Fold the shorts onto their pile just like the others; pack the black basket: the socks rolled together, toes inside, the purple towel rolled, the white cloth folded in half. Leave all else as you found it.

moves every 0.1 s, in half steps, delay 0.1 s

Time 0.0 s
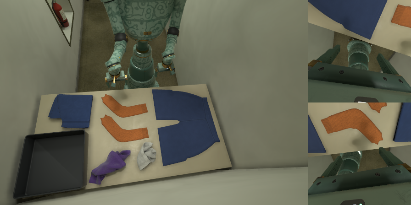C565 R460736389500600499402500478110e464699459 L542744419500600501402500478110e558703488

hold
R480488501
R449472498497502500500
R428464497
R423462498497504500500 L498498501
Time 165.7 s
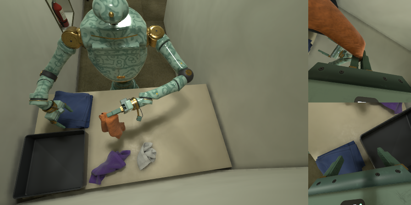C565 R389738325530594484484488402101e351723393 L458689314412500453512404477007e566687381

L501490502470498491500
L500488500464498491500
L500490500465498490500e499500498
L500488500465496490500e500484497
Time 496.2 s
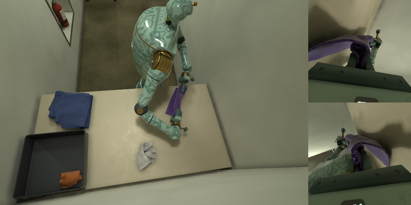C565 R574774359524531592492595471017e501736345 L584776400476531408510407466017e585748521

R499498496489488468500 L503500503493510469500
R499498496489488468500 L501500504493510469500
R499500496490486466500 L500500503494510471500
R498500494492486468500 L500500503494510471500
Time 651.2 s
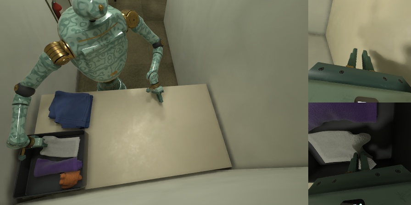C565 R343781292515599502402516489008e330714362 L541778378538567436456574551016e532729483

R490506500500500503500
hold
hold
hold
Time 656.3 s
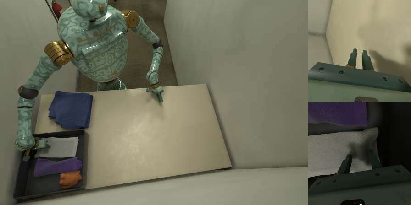C565 R338792291500600500401500489048e334717360 L541778378538567436456574551016e532729483

hold
R500500500
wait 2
R500480500
R500460500
R501454502500498497500
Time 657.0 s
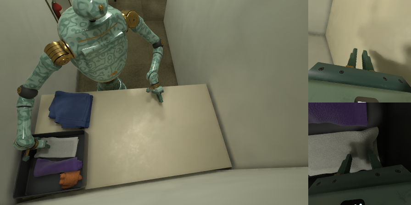C565 R338788291500600500401500489048e332715361 L541778378538567436456574551016e532729483

R503454503
R505454503502500496500
R508454504501500494500
R512454505501500494500
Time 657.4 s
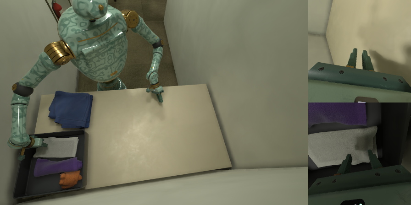C565 R339779291502600500401502488048e329712362 L541778378538567436456574551016e532729483

R514456507501500494500
R514456507502500493500
R515456506502500493500
R518458506501500494500
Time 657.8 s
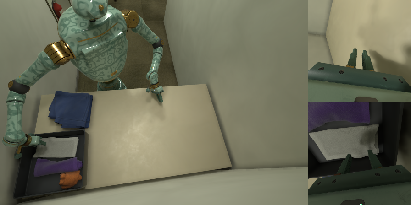C565 R341770292507600500401507488048e326708363 L541778378538567436456574551016e532729483

R519458508501500494500
R520460509502500493500
R522460508502500493500
R526460507502500493500
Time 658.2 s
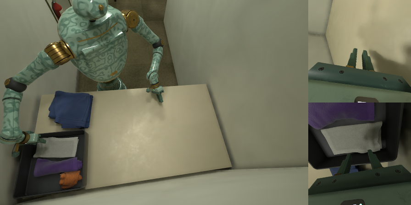C565 R346761294512599501401512488048e324705364 L541778378538567436456574551016e532729483

R529462510502500493500
R530464511502500493500
R529466510502500493500
R518478506
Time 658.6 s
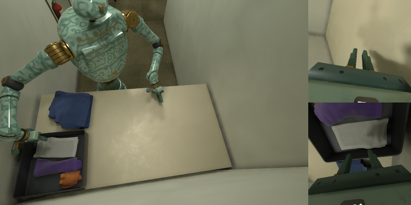C565 R352753296516599502402516489048e322702364 L541778378538567436456574551016e532729483

hold
hold
R500500500
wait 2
R517488499491500502510
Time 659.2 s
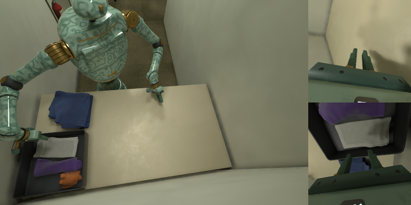C565 R354751296517598502402518489048e322700364 L541778378538567436456574551016e532729483

R536476499484500503521
R541472500483502504500e501510507
R541472500483502504510
R541472497483502504500
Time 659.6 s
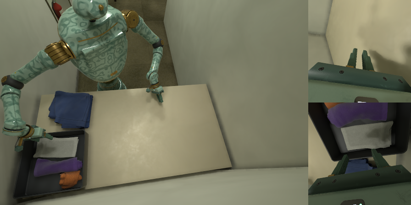C565 R361746296515599492402514488079e322702365 L541778378538567436456574551016e532729483

R540472498484502503511
R541472500483502504500
R541472500483500504510
R540472498483500504500
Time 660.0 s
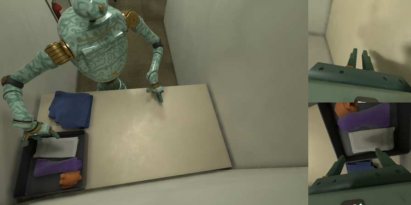C565 R369740296511597479401509488100e322701365 L541778378538567436456574551016e532729483

R537472498485502504500
R524482498491502502500
R508494501497500500500
hold
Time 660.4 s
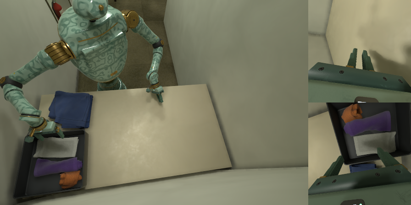C565 R376736295509595470401505488100e322699363 L542778378538567436456574551016e532729483

hold
hold
hold
L493486514500500500539
L485474526500500500540
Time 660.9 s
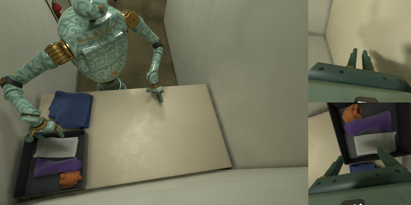C565 R376736295509595470401506488100e322700363 L541778378538567436456574551016e532729484

L481468531500500500540
L485470528500500500540
L491482518500500500534
hold
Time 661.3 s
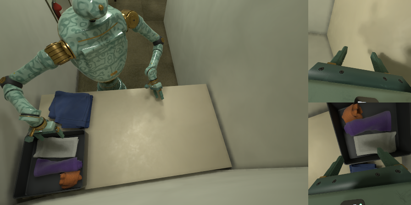C565 R376736295509595470401506488100e322700363 L538772384538567436456574551084e533727489

hold
hold
B498502500
B493506500
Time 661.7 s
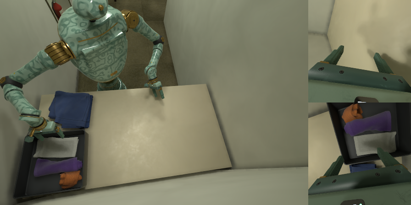C565 R376736295509595470401506488100e322700363 L538771384538567436456574551090e533727490

B486512500
B478518500
B472524500
B467528500
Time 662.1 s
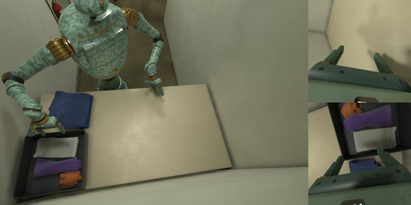C565 R376736305509595470401506488100e322700370 L537771393538567436456574551090e533727497

B465530500
B463532500
B463531500
B465529500
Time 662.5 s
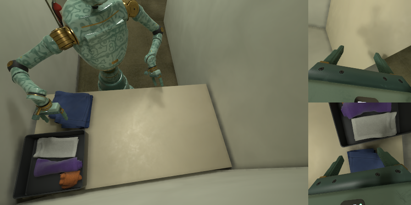C565 R375736325509595470401506488100e322700390 L537771414538567436456574551090e532727517

B469527500
B474523500
B480517500
B487511500
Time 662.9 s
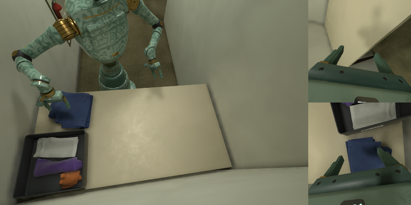C565 R375735344509595470401506488100e321700411 L537771433538566436456574551090e532727537

hold
hold
hold
hold
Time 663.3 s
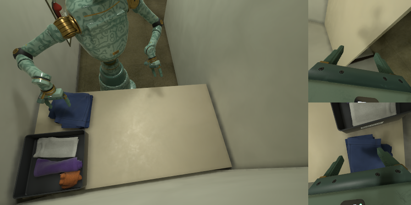C565 R375736345509595470401506488100e321700412 L537771434538567436456574551090e532727539

hold
hold
hold
hold
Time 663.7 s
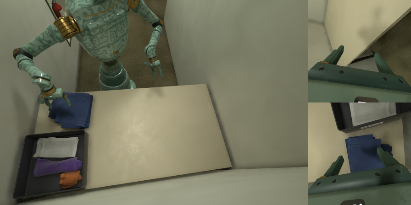C565 R375736345509595470401506488100e321700412 L537771434538567436456574551090e532727539

hold
hold
hold
hold
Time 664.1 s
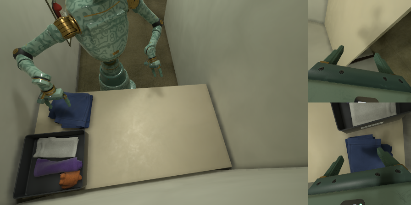C565 R375736345509595470401506488100e321700412 L537771434538567436456574551090e532727539

hold
hold
hold
hold
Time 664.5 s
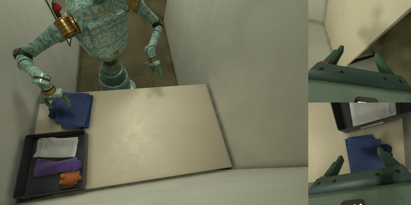C565 R375736345509595470401506488100e321700412 L537771434538567436456574551090e532727539

hold
hold
hold
hold
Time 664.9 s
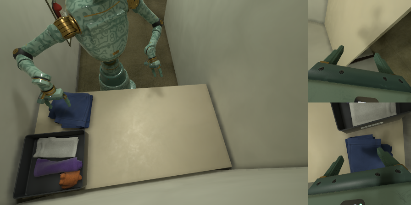C565 R375736345509595470401506488100e321700412 L537771434538567436456574551090e532727539

done
